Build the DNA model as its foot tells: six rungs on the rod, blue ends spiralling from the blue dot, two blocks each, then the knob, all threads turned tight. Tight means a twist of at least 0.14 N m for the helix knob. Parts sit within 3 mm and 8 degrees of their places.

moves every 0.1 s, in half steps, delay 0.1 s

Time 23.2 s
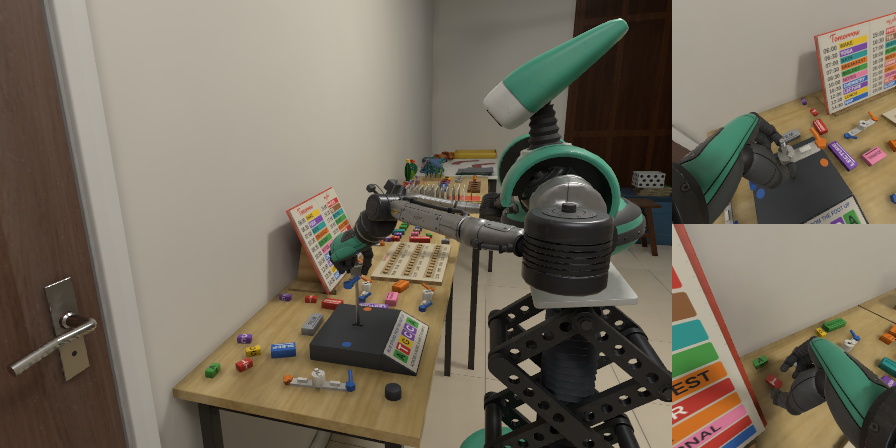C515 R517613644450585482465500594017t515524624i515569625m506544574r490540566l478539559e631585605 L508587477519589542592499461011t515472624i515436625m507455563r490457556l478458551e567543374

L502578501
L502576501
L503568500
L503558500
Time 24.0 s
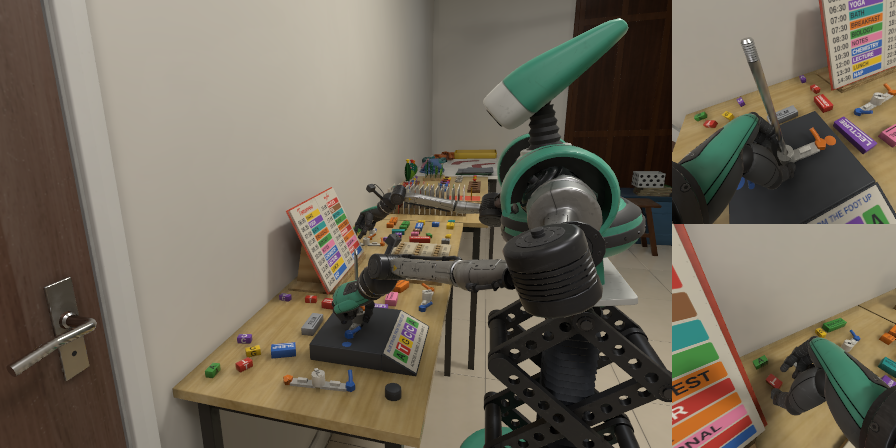C515 R517613644450585482465500594017t515524624i515569625m506544574r490540566l478539559e631585605 L508615477519589542592499461011t514472624i515436625m507455563r490457556l478458551e564550376

Lt501489498i502511497
Li502512497
R499502502 Lt500492498i501509497
R489516504500502500500 Lt500498499i500503499
R478530506500506500500 L499500502t500501500i500499500
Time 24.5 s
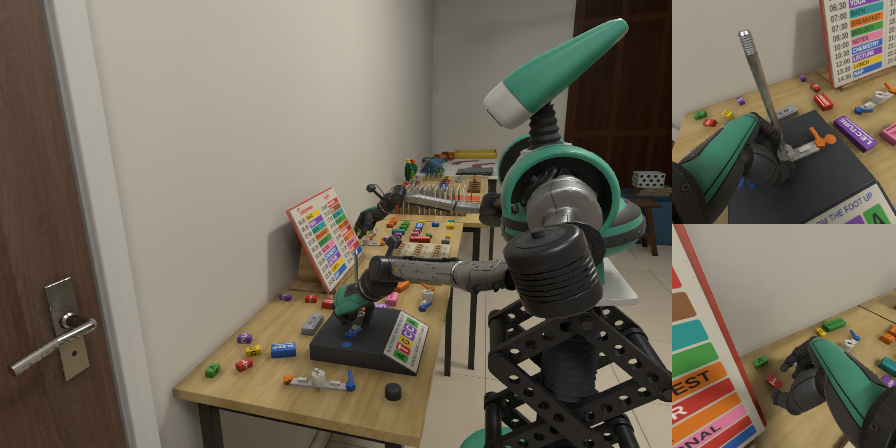C515 R517613644450585482465500594017t515524624i515569625m506544574r490540566l478539559e631585605 L509615477519589542592499461010t514471624i515435625m507455563r490457556l478458551e564550376

R477542507500506500500 Lt500502500
R482548506500506500500 Lt500502500i500499500
R491542505 L500498500t500502500i500498500
R497532500 L500494497t500505500i500494500m500501502r500501501l500501501
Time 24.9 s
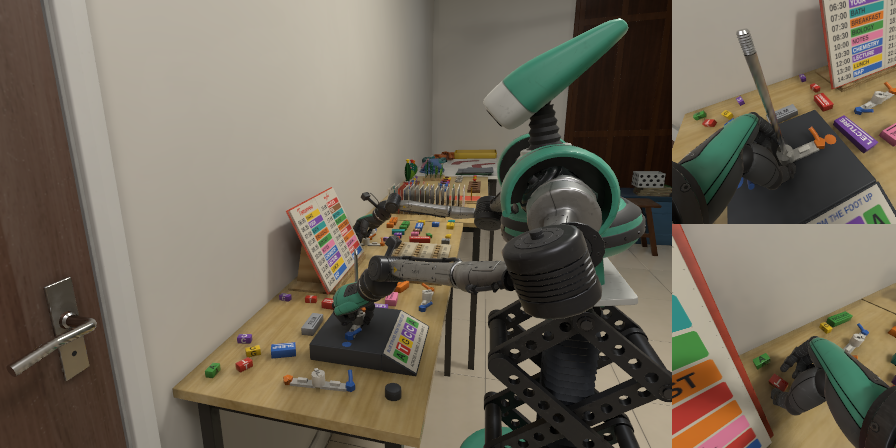C515 R513622645450585483469501595017t515524624i515569625m506544574r490540566l478539559e626588602 L508615477519589542592499461014t514473624i515434626m507455563r490457556l478458551e564550376

R500516500 L496476489t501507500i500492500m500501505r500501502l500500503
R501506498 L490456480i500494500m500502507r500502506l500501504
L488446473m500501507r500501504l501503504
L489448476m500500506r500502506l501502505
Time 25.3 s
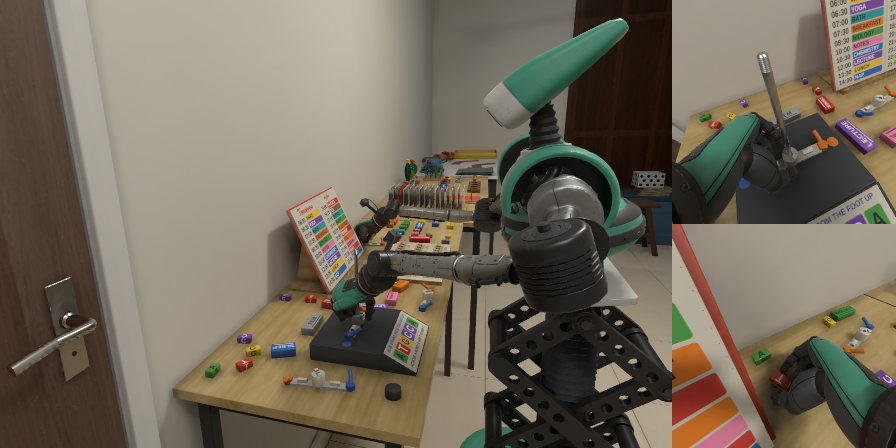C515 R512626645450585484470500595017t515524624i515569625m506544574r490540566l478539559e625589601 L507610475519589542592499461023t515479624i515426625m507456567r490458558l478459554e566547375

Rt500499501 L494468485r500501505
Ri499500500 L498488496m500500502
Lm500500501r500500502l500500502
hold
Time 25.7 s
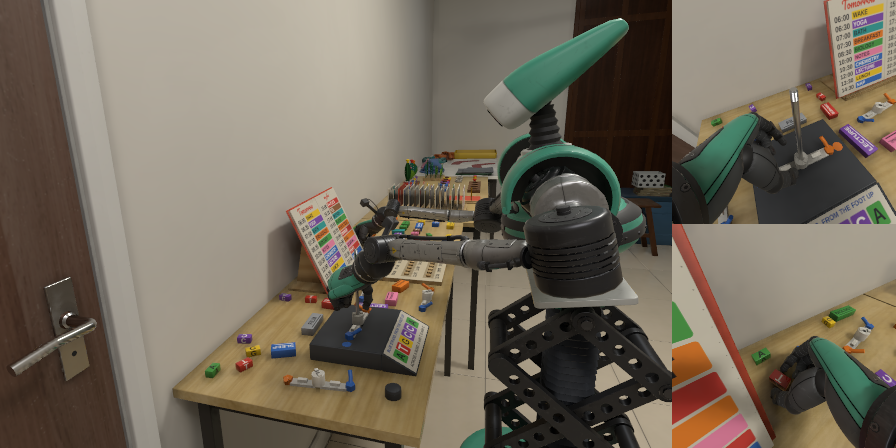C515 R513626645450585484470500595016t516525624i515569625m506544574r490540566l478539559e625589601 L506603471519589542592499461024t515480624i515426625m507457573r490460565l478461559e568543374

Rt499499500 L500500500498500499500
hold
R500500500t499505500i500495500 L487502494l501500500
R498498499 L463504486496498502500
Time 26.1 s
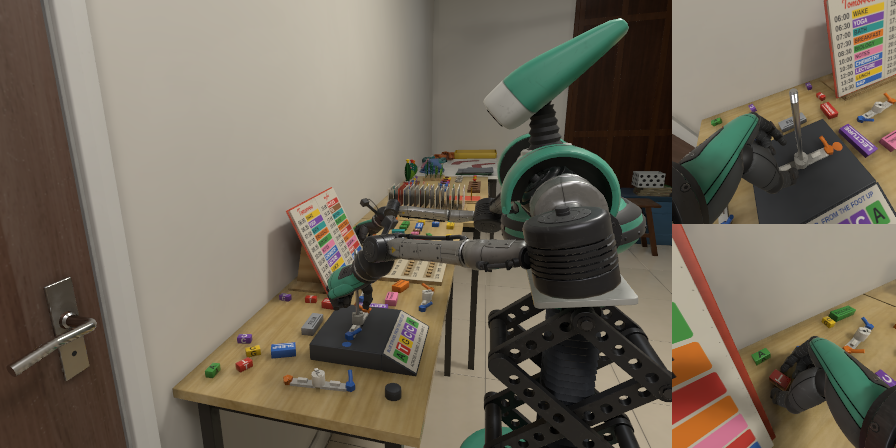C515 R512626645450585484470500595016t515525625i515569625m506544574r490540566l478539559e625589601 L506603471519589542592498461024t515480624i515426626m507457574r490460566l478461560e568543374

R497498500t499506500i500495500 L435506477492496504500
R497498500t500505500i501495500 L411510468491496505500
Rt500505500i500495500 L396514461489496504500
Rt500505500i500495500 L388512458488494506500
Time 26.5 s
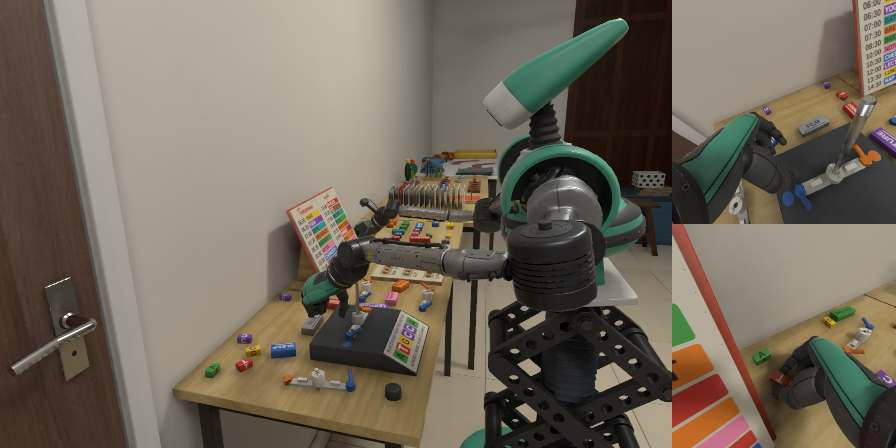C515 R512626645450585484470500595007t515531625i515563626m506543574r490540566l478539559e625589601 L490605465516592537593498463024t515481624i515426626m507457574r490460566l479461560e564548376

Rt500504499i500496499 L385512458487492507500e453534537
Rt501508497i501492497m500500498r500500498l501500498 L387514457487492507500
R506488502t502512496i502489496m500500497r500500497 L384514457488494506500
R513464506m500500497l501500497 L385516455486494504500
